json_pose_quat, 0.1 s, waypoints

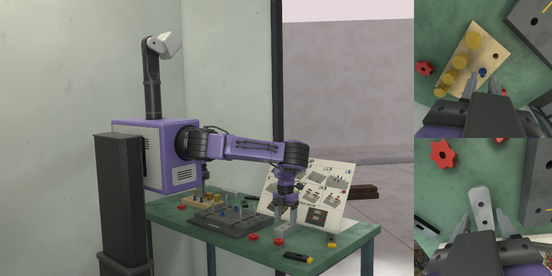R 479 -273 49, 0 0 -100, -7 100 0, 60. L 491 254 69, 0 0 -100, -89 -45 0, 28. Base. Camera -788 -1186 613, 67 73 -13, 73 -68 -4
{"right": {"position": [0.479, -0.273, 0.049], "rotation": [0.002, 0.034, -0.999, -0.002], "gripper": 0.060}, "left": {"position": [0.491, 0.254, 0.069], "rotation": [0.001, -0.851, 0.525, 0.001], "gripper": 0.028}, "base": [0.000, 0.000, 0.000]}

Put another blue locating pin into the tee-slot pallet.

{"right": {"rotation": [0.001, 0.033, -0.999, -0.001]}, "left": {"position": [0.491, 0.254, 0.061], "rotation": [0.000, -0.853, 0.522, 0.004]}, "base": [0.000, 0.000, -0.001]}
